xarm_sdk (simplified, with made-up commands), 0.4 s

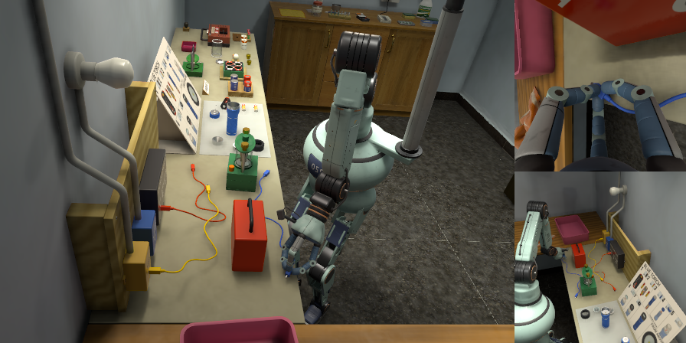R 503 212 27, 71 12 -69, -68 -12 -72, 6, tips 0 -8 142, 11 4 143, -13 3 144. Base. Camera 1160 603 874, -62 -52 -59, -69 72 10
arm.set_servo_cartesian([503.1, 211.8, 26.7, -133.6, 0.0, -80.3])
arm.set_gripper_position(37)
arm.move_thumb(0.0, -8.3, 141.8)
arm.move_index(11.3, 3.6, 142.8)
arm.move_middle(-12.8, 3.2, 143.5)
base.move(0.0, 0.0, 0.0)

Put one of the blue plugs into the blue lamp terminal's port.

arm.set_servo_cartesian([502.9, 211.7, 42.6, -133.6, 0.0, -80.5])
arm.set_gripper_position(0)
arm.move_thumb(0.0, -4.5, 139.5)
arm.move_index(-2.7, 0.6, 135.8)
arm.move_middle(2.0, -0.4, 136.0)
base.move(0.0, 0.2, 0.0)
